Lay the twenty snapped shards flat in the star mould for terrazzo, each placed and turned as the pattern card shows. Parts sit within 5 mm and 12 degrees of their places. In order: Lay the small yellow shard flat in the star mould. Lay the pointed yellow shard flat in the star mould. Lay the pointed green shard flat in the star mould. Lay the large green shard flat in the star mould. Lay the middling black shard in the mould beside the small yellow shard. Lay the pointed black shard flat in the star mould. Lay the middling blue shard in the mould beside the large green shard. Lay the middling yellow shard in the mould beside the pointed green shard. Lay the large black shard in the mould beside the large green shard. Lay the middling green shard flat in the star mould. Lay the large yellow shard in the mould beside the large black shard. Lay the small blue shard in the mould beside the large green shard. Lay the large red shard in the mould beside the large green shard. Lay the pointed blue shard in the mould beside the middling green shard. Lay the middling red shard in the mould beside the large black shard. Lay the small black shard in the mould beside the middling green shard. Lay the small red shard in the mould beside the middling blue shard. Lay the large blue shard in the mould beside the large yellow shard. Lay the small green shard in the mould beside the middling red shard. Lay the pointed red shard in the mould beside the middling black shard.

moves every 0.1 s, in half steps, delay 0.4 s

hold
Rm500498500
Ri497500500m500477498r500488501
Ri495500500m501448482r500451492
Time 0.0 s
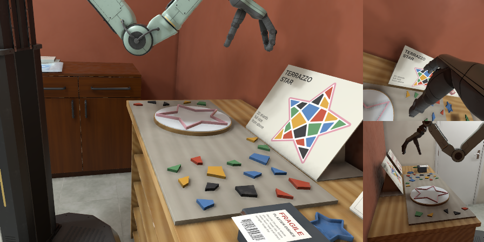C520 R562516500500600500600500492115t519487648i527625649m505626650r484626645e470518500

Ri493500499m502436455r502430465
Rm502455450r503442438
Rm502482466r503474446
hold
Rm500499492r500500492
Ri500501500
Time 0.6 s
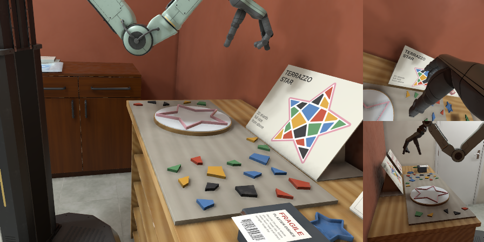C520 R562516500500600500600500492091t519487648i522623649m506571629r483574634e470518500

R499508496t500503501i500497500
R500520490t500507501i500493500
R499534471t500510501i500491500
R498544447500498500500t500511500i500491500
R497554418500496500500t500510500i500490500
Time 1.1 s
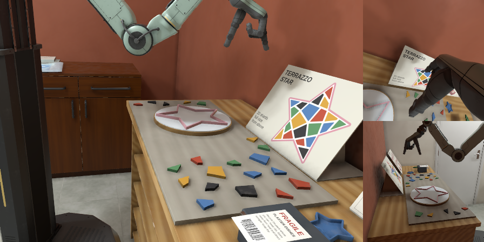C520 R562516500500600500600500492081t520487647i520621650m508553591r486548580e470518500

R496560391t500510500i500490498
R495568372502496499500t500510500i500490492
R495572365t500510495i501490486
R493574363499496498500t500511488i502491484
R495574362499494498500t501509484i502491489
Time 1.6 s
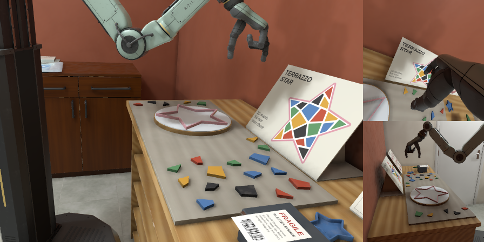C520 R561526488500600500600500493060t520501649i520607650m507552590r486548580e465522494

R495572365t502507486i501496495
R494570370499498498500t501506491i500497498
R495566389499496498500t501505496i500496500
R499558414
R500548446
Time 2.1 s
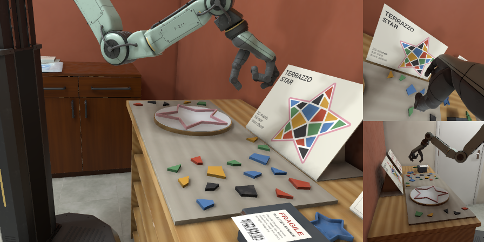C520 R559546452500600501600500498033t521519638i522589632m507552590r486548580e457524479

R500536473497500500500t500502500
R500524490t500502500
R500512497i500499499m500500499r500500499
R500506500t500502500i500500499
R500502503
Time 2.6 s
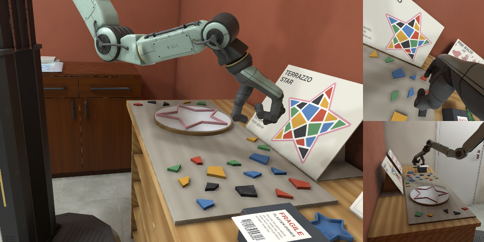C520 R557563424500600501600500500024t522525629i522584631m507552590r486548580e457520466

hold
Rm500500501
R500500500
hold
Rt500499500i500501501
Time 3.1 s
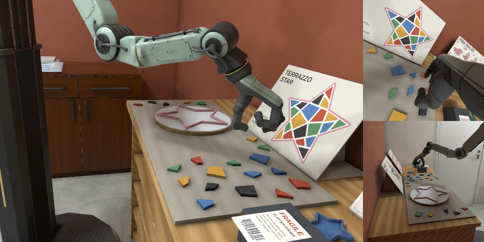C520 R557567423500600500600500500021t522528629i523584630m507552589r487548579e457520466

R497500500t500498500i500502501
R493502498i500502500
R477508489500498500500
R460516480500496500500
R439526468500494500500
R417534459500490500500
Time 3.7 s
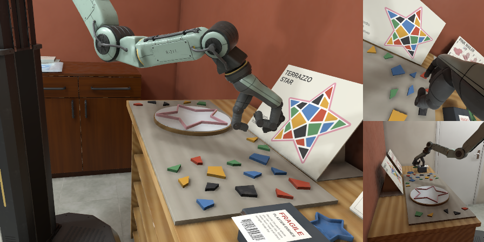C520 R557567423500600500600500500022t522528629i523585631m507552590r487548579e457520466

R403540452500490500500
R399544450500490500500
R399546450500490500500
R403548452501490502500
R417546459501492502500
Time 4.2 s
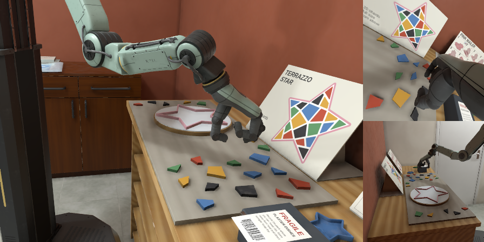C520 R544572417500600500600500505023t522527629i523586630m507552590r487548579e448525465

R436542468501494502500
R459536478
R479528488498498501500
R490520497
R498510501
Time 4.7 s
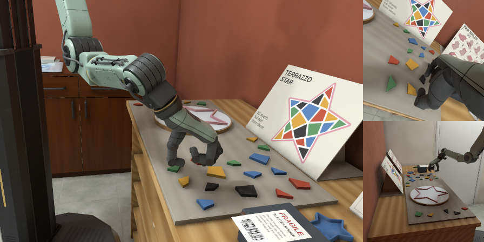C520 R515586403501600500599499515023t522527629i523586630m507552590r487548579e434530463

R500504500
hold
hold
hold
R502502503
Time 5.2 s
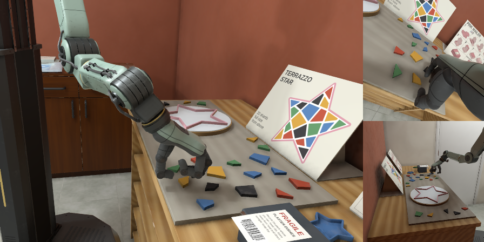C520 R511592401500600500599500516023t522527629i523586630m507552590r487548579e432530462

R505504506
R506506508
R505506506500498500500
R505508506
R505506506
R505508506
R504510505
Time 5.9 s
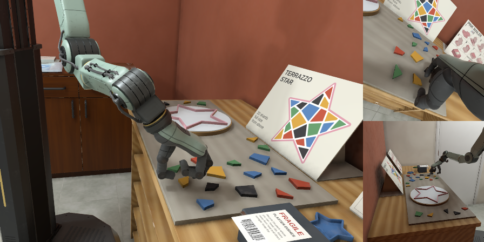C520 R511593402500600500599500516023t522527629i523586630m507552590r487548579e432530462

R504510505
R504508505
R502508503
R501508502
R500506500
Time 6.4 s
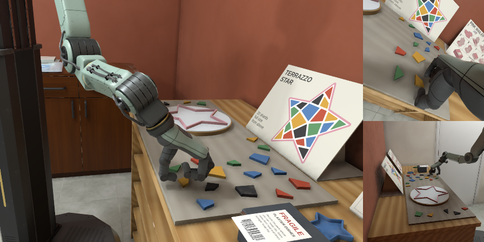C520 R513595404500600500599500517023t522527629i523586630m507552590r487548579e433530462

R500506500
R500506500
R500506500
R500506500
R500506500
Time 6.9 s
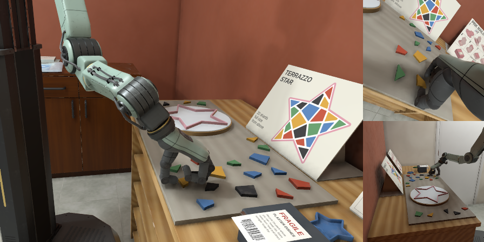C520 R513597404500600500598500517023t522527629i523586630m507552590r487548579e433530463

R500508500
R500510500
R500500500i499500501
hold
Ri499500501
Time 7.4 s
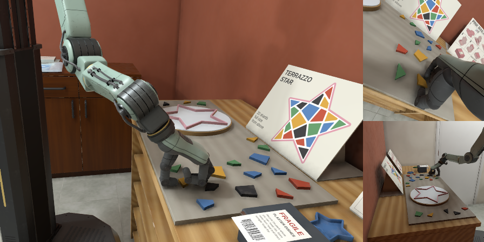C520 R513599404500600500598500517023t522527629i523586630m507552590r487548579e433530462

hold
hold
Ri499501501
R498502501
R497500502501498502500
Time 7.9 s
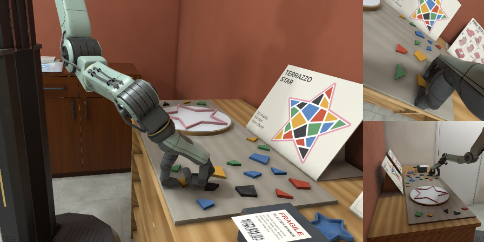C520 R513599404500600500598500517023t522527629i522585630m507552590r487548579e433530462

R495498504t500503500i500497501
Rt500505500i501495500
Ri501494500
Rt500503500i501494500
R500500500i500494500
Rt500501500i501494500
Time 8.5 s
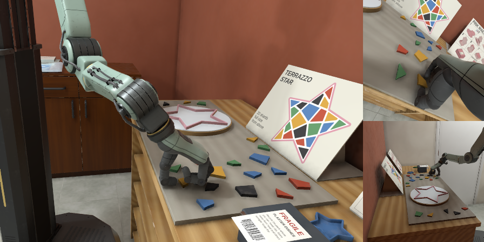C520 R513598405500600500598500518023t522527629i522586631m507552590r487548579e433530462

Rt500502500i501494500
Rt500503500i501494500
Rt500504500i500494500
Rt500500499i500499499
Rt500501499i500497498m500500498r500500499
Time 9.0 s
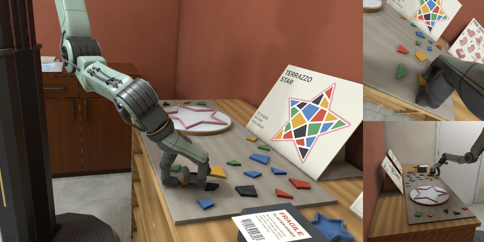C520 R513598405500600500598500518013t522533629i523576631m508552590r487548579e433530462

Rt501504498i501496497m500499496r500500496
R500498500
R500490500t500505498i501495498m500500496r500500496
R501480502t500504498m501500496r500500497
R501470504m501500496r500500497
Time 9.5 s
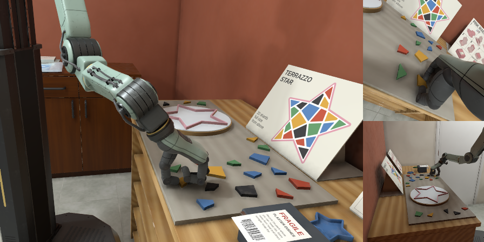C520 R512598405500600500598500518009t522534629i524572631m508552590r487548579e433530462

R500462513500496500500m500500496r500501497
R501460532501490502500
R502462556501482502500m500500496r500501497
R502468583500472500500
R502478608500466500500m500501497r500501497
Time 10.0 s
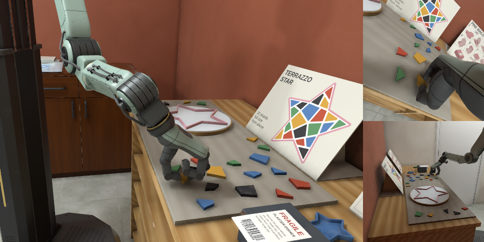C520 R513594405500600500598500518007t523536629i524572631m508552583r487548573e432531463

R503488622501462502500
R503496629501458502500
R505500631503456500500m500501499r500502499
R505502631503456500500
R504502634503456500500
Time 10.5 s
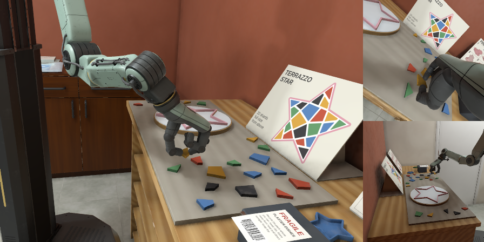C520 R513585423500600499593500537007t523536629i524572631m508552577r486550569e430534472

R503502632503456500500
R503500632503458500500
R505500631503458500500
R506500632503456500500
R506502632503456500500
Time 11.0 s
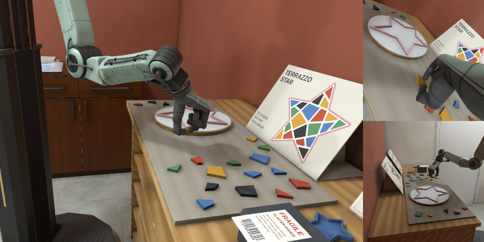C520 R515584459500600499570501571008t523536629i524572631m508554576r486552567e429538484

R503502632503458500500
R503502632503458500500
R503504632503458500500
R505506631503458500500
R505508625503460500500
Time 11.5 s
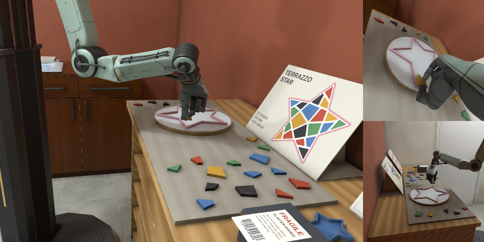C520 R517584495499600499536501593008t523536629i524572631m508554576r486552567e431539493

R505508611502464499500
R503510588502472499500
R502510563503480500500
R502508536504488499500
R501506514
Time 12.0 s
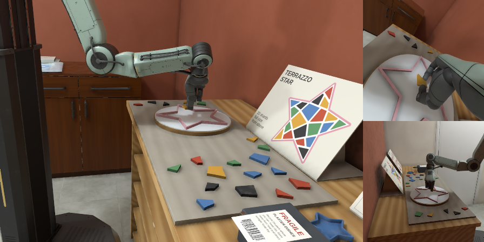C520 R519585531499600498497502600008t523536629i524572631m508554576r486552567e440536502

hold
R500502500
hold
hold
hold
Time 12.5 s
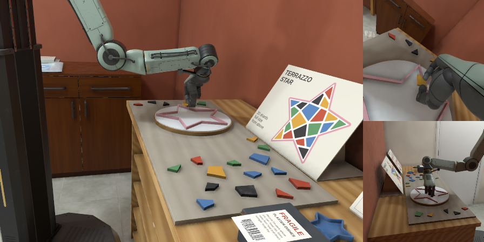C520 R519588545500600499481501598008t523536629i524572631m508554576r486552567e445534507

R503504500500498500500
R504510502
R504512502
R503512500
R502508499
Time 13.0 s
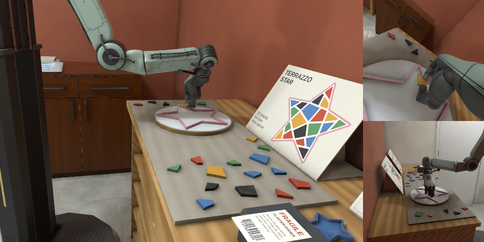C520 R520588545500600500481500598008t523536629i524572631m508554576r486552567e445534507

R500506500t500502498i501496498
Rt500501500i500499500
Rt500499500i500501500
hold
Rt500498500
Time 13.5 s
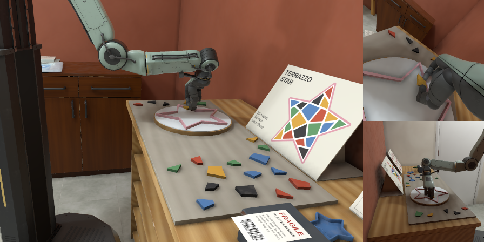C520 R520591546500600500480500598008t523536629i524572631m508554576r486552567e446534507

Rt500498500i499504500m500499503r500499502
Rt500499500i499505500m500499507r500497507
Rt500501500m500498509r500497508
Rt500502500m500499508r500498508
R499496498m500500506r500499506
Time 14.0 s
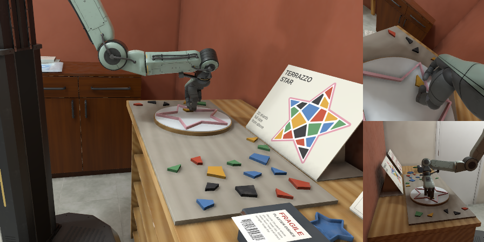C520 R520591546500600500480500598010t523535629i524573631m508554576r486552567e446534508

R500492500
R501486502m500501502
R500480507500498500500t500498500i500501500
R501478522500494500500t500496500i500503499m500500501
R503480540500490500500
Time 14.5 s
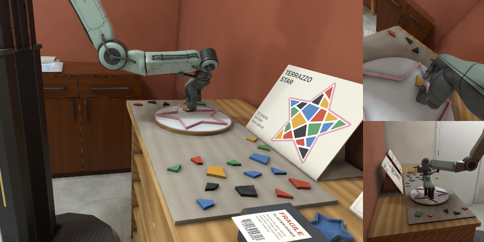C520 R520591546500600500480500598010t523536629i523578631m508552588r487548578e446534507

R502482566500486500500r500500501
R503488588500482500500
R503498602500478500500
R504506609500476500500
R502514608500478500500
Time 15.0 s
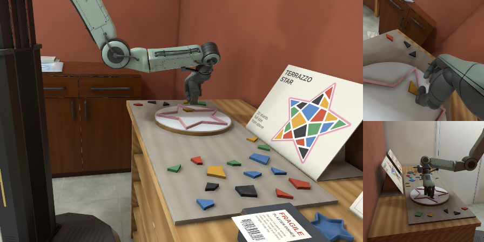C520 R521586552500600500475500597015t522532629i523580630m508552589r487548579e448532510

R502518600502480499500
R503518582502482499500
R502518560502486499500
R502516536503492500500
R501512514
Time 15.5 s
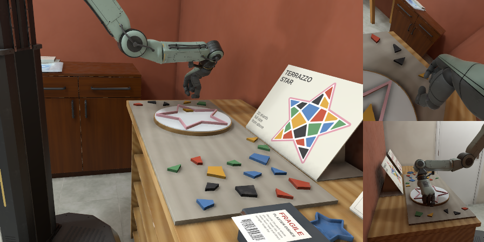C520 R522587581500600498455501589016t523532629i523581630m508552589r487548580e460524524

R501508504
R500506500502500499500
hold
hold
hold
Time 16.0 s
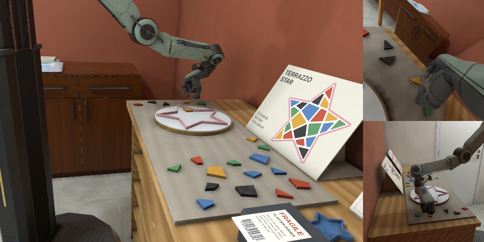C520 R523591593499600499447500585016t523532629i523581630m508552589r487548580e468513534

R488510504500498500500
R478518507500496500500
R478522507500496500500
R486522505
R495516504502498499500
R498508501t500502500i500499500
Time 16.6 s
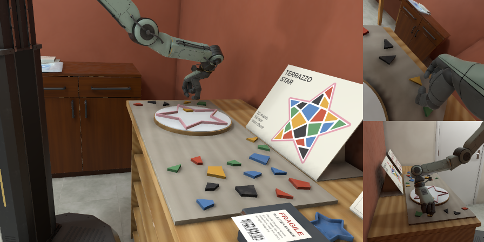C520 R522593593500600500447500585016t523532629i523581630m508552589r487548580e468513534

R500504500t499505500i500496501
Rt500505500
Ri501495500
Ri501494500
Rt500498499i500498499r500500499
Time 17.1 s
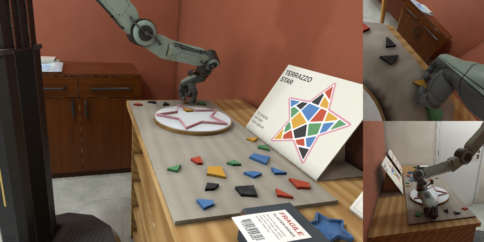C520 R518598594500600500445500583015t523532629i523580630m508552589r487548580e467514535

Rt500501498i500497498m500500497r500500497
Rm500500496r500500496
R500498500t501504499i501497499r500500496
R500492500m500500496r500500496
R499484498t500503499i500496499m500500496r500500497
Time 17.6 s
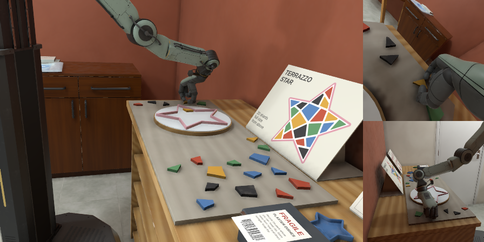C520 R518598595500600500445500583009t522536629i524575632m508552589r487548580e467514535

R499474496500502500500t500504499i500496499m500500496r500500497
R500466493498506501500m500500496r500501497
R501464477498512501500t500505498m500500496r500501497
R501462462500522500500i501496499m500500496r500501497
R500470446500532500500
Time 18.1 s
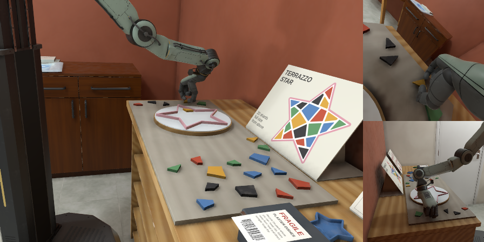C520 R518596594500600500444500583009t523536629i524574630m508552583r487548574e466515534

R500478433500540500500m500501498r500501498
R499484421501546502500
R500492406500556503500
R502498392498564501500m500501499r500502499
R501502380500572500500
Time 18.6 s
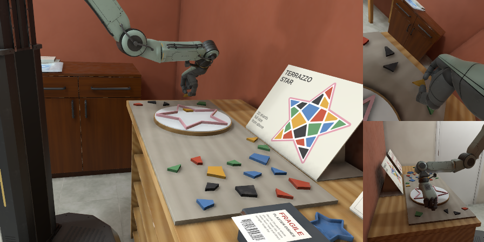C520 R519586587501600500459501591008t522536629i524574631m508552577r487550569e457525526

R501502373500576500500
R501502370498576501500
R504502370497576500500
R502504372497578500500
R502506372497578500500
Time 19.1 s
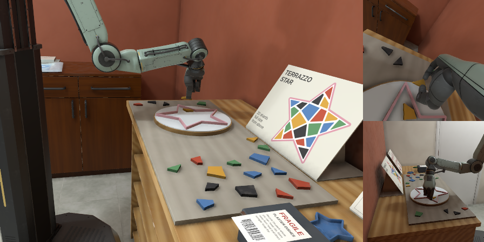C520 R518584560500600500514500599009t522536629i524574631m508554575r486552567e436538510

R502508374497576500500
R502510379497572500500
R501512397497560500500
R502512422497546500500
R502510449496532501500
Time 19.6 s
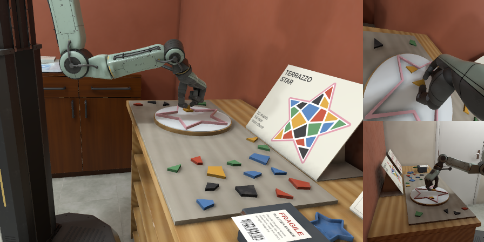C520 R518584524500600501577500564009t522536629i524574631m508554575r487552567e414543502

R501510474497516500500
R500506490497506500500
R500504497
hold
hold
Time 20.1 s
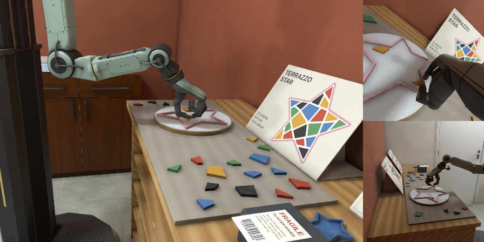C520 R518587500500600501598500519009t522536629i524574631m508554575r487552567e406543502

hold
R500506500
R499512498
R499514498
R502514499
R502510499
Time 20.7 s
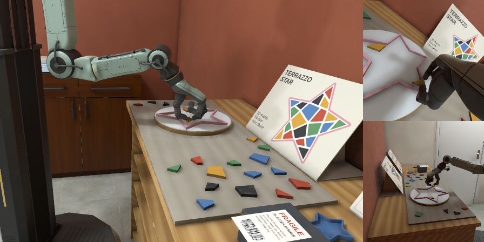C520 R518588498500600500599500516009t522536629i524574631m508554575r487552567e405543502

R500504500t500504499
R498502501t500501500i500499500
Rt500499500i500501500
hold
Rt500499500i500501500
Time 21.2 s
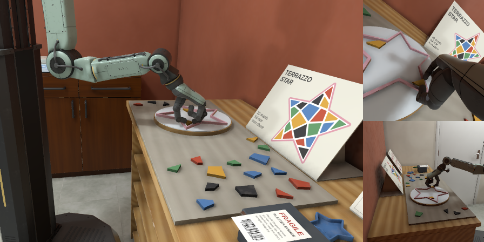C520 R518591498500600500599500516009t522536629i524574631m508554575r487552567e405543502

Rt500499500i500502500
Rt500498500i499504500m500499503r500499503
Rt500499500m500499507r500498506
Rm500500507r500499506
R500496500t500501500m500500507r500498506
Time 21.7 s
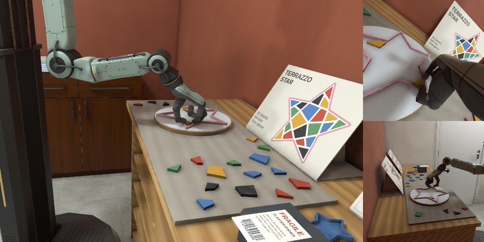C520 R518591498500600500599500516011t522535629i524575631m508554575r487552567e405543502

R502492499m500499504
R500486497m500499504r500499503
R499480496500504500500t500499500i500501500m500500503r500499503
R498478484500514500500t500495500i500505499m500500503
R496480471500526500500t500491500i499508499r500500502
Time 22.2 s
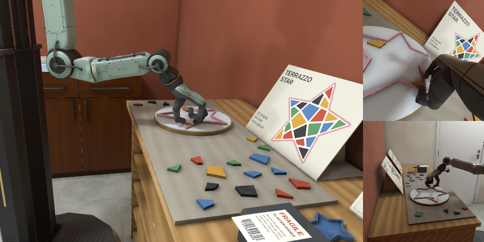C520 R518591498500600500599500516014t522533629i523579631m508553583r487550574e405543502

R494482452500542500500
R491486437500556500500i499504500m500500501r500500501
R490492426500566500500
R489498421498572501500
R489500418498574501500
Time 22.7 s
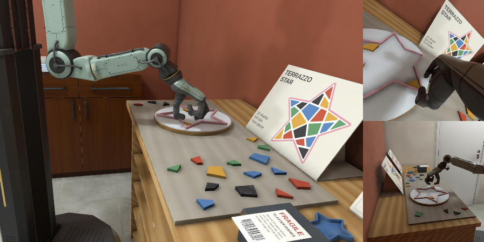C520 R518587496500600500600500509017t522531629i523582631m508552588r487548578e404543503

R489500418498574501500
R488502417498576501500
R490500416497576500500
R489500418497574502500
R489502418497574502500
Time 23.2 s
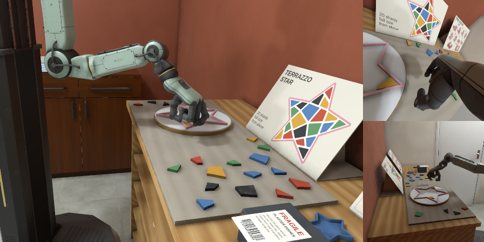C520 R514584474500600501584501446026t522525629i522588630m508552589r487548579e404543503

R491506417498574501500
R491512417498574501500
R489516421498572504500
R490518426500566503500
R493518440498554501500
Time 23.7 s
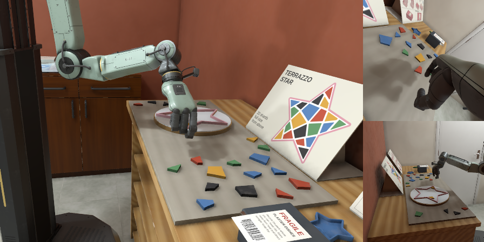C520 R511584452501600501528501404026t522525629i522588630m508552589r487548580e415542500

R492518456498540501500
R495518474498524501500
R499514488498512501500
R499508496
R500504500
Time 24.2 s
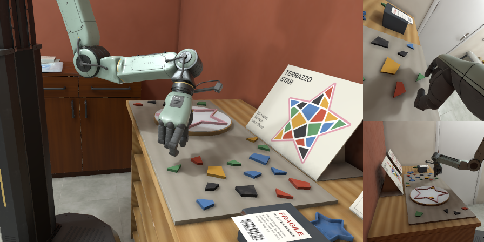C520 R508589431501600501466501406026t522525629i522588630m508552589r487548580e433538491

hold
hold
R500500500
hold
hold
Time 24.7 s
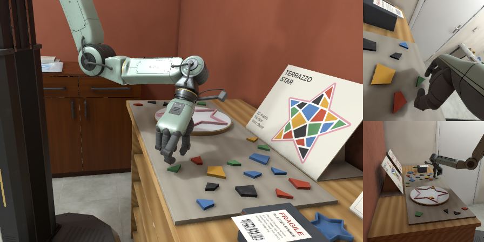C520 R507592427500600500455500411026t522525629i522588630m508552589r487548580e437536489

R503510490
R504520482
R504522482
R503522488
R502516496
R500508500t500502500i500498500
Rt500505500i501495500
